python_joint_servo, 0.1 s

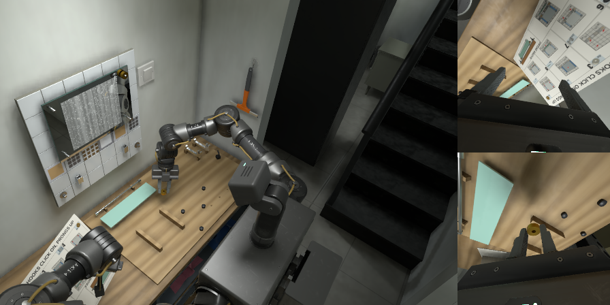R joints 97 28 -113 83 -63 21 14, 573 -203 127, -9 23 -97, -73 -68 -9, 26. L joints 127 40 -121 139 -61 -11 -53, 467 239 267, 41 -11 -90, 78 55 29, 110. Torso joints 757. Base. Camera -57 506 1315, 31 -64 -70, -84 -54 12
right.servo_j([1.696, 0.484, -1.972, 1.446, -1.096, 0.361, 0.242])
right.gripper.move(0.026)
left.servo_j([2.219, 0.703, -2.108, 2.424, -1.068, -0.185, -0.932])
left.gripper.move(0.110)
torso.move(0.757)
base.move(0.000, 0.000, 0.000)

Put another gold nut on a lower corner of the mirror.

right.servo_j([1.756, 0.498, -1.920, 1.600, -1.039, 0.201, 0.351])
right.gripper.move(0.016)
left.servo_j([2.216, 0.704, -2.109, 2.424, -1.067, -0.189, -0.933])
torso.move(0.758)
